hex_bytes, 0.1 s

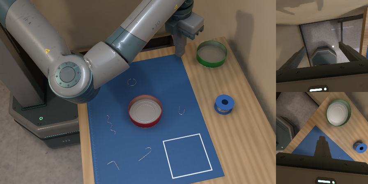R 89 663 592, 6 100 4, 71 -1 -71, 0. L 69 524 995, 0 100 0, 19 0 -98, 128. Camera 734, -6 83 56, 100 7 0

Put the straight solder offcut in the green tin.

91585B8227F981486DFFF800800800800800800000
